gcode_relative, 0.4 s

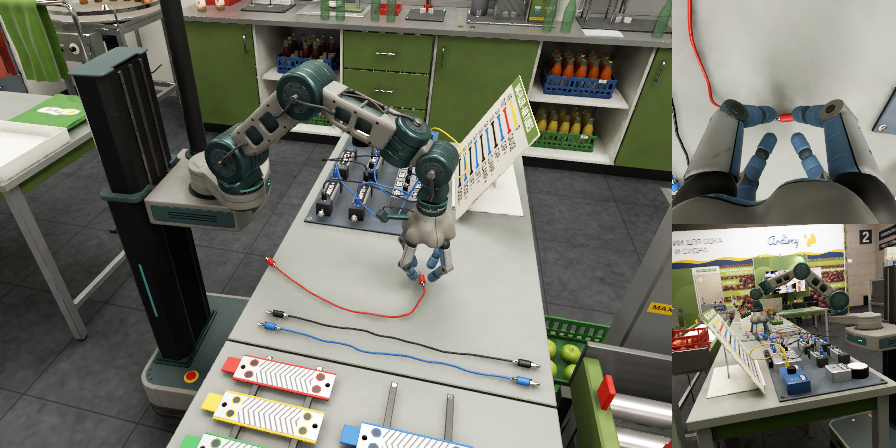R 626 -241 898, 0 2 -100, 67 75 1, 36, tips 0 -28 158, 28 0 158, 0 27 158, -28 0 158. Base. Camera 572 -1043 1584, -14 80 -59, 99 17 -1

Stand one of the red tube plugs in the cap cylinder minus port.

G91 G1 X1.9 Y5.6 Z-26.3 A0.8 B0.0 C5.4 S36.2
